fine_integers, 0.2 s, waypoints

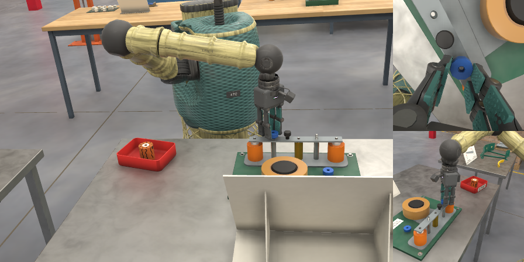R 711 -22 104, 0 0 -100, 38 -92 0, 31. Camera 1928 -448 754, -89 14 -44, 20 97 -10
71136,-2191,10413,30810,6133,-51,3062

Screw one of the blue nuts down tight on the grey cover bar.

71085,-1592,10489,31316,-1363,-107,2252
